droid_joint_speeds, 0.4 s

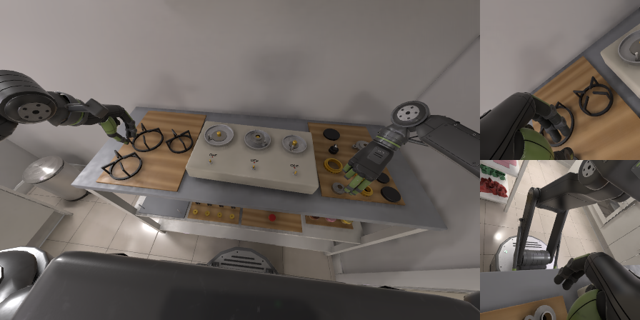R joints 73 64 -78 89 117 -102 -112, 377 -333 86, 0 0 -100, -77 64 0, 55, tips 15 12 124, 24 82 126, 6 82 125, -10 40 66, -21 39 60. L joints 72 93 -61 126 75 -67 37, 401 380 195, 0 0 -100, -100 -1 0, 13, tips 15 -33 124, 24 -61 125, 6 -61 125, -10 -40 66, -21 -39 59. Torso joints 432. Base. Camera 95 8 542, 59 6 -80, 10 -99 0

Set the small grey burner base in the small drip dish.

[-0.07, -0.13, -0.02, -0.14, -0.07, 0.07, -0.06, 0.42, 0.000, 0.000, 0.000, 0.000, 0.000, 0.000, 0.000, 0.000, 0.000, 0.000, 0.000, 0.000, 0.000, 0.000, 0.000, 0.00, 0.00, 0.00, 0.00, 0.00, 0.00, 0.00, 0.87, 0.000, 0.000, 0.000, 0.000, 0.000, 0.000, 0.000, 0.000, 0.000, 0.000, 0.000, 0.000, 0.000, 0.000, 0.000, 0.000, 0.000, 0.000, 0.000]
